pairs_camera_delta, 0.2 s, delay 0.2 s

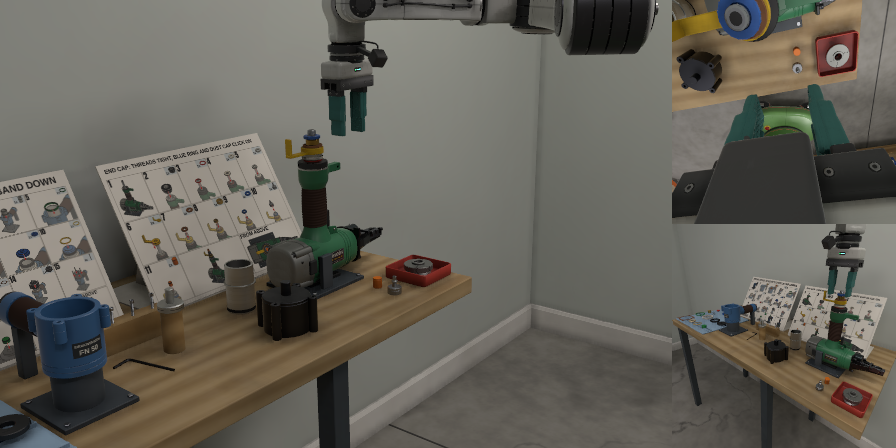R 23 -181 1466, 3 96 29, 66 -23 71, 46. Camera 555, -3 -96 -28

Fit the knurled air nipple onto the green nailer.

position x=+43 y=+89 z=+5 rotation rx=-0.6 ry=+0.1 rz=-0.2 grip=-3
